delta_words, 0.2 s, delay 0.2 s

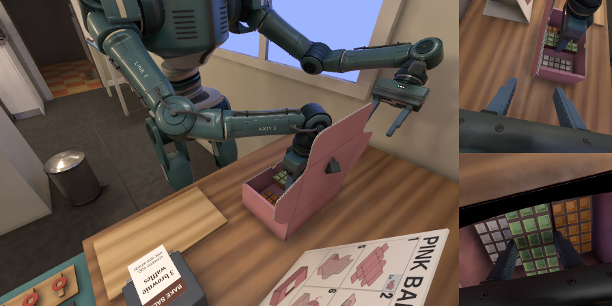R 177 446 428, -2 100 0, -78 -2 -62, 56. L 388 304 503, -51 77 -39, -61 -1 79, 58. Base. Camera 514, -2 60 80, 100 3 0

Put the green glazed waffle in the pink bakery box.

R left 1 down 33 tipaway 0 open 13 L right 0 B500500500
